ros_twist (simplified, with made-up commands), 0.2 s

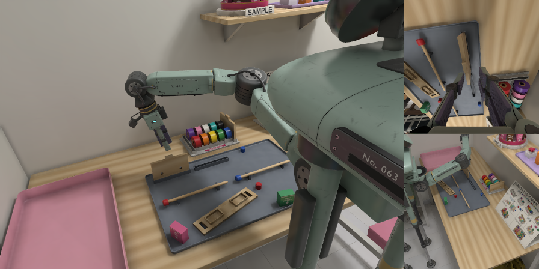R 688 305 154, -1 -24 -97, 100 -5 0, 30. Base. Camera -148 392 668, 83 -23 -51, -30 -95 -7

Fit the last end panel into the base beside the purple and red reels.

twist: {linear: {x: -0.063, y: 0.096, z: -0.046}, angular: {x: -0.05, y: 0.01, z: 0.43}}
gripper: {position: 0.030}
cmd_vel: {linear: {x: 0.000, y: 0.000}, angular: {z: 0.00}}
